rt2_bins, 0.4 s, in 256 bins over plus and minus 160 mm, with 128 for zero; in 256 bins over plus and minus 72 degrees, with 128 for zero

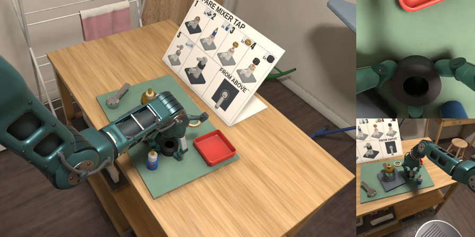R 501 -3 29, 0 0 -100, -94 -33 0, 49, tips 0 -33 152, 29 17 152, -28 16 151. Base. Camera 24 -325 778, 57 36 -73, 62 -78 9

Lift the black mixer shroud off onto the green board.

0 128 128 128 128 128 129 168 128 108 136 152 143 139 105 141 139 128 128 128
